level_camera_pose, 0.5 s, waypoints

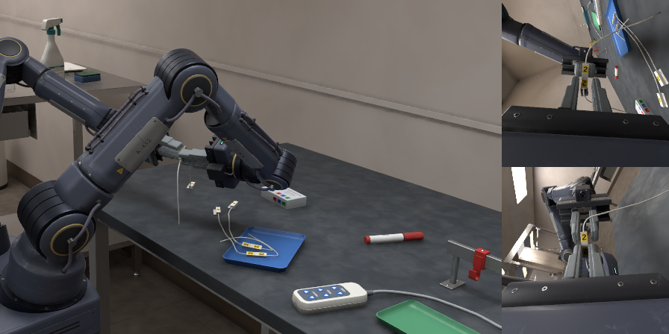R -125 422 1438, -89 5 45, 23 90 36, 9. L -146 417 1470, 76 5 -65, 23 91 35, 19. Camera 568, 1 29 96, 100 -4 0
R469606610411505545523590536009 L463604618576505435523591535019

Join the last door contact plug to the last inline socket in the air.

R479609601414524545541586531000 L453601631
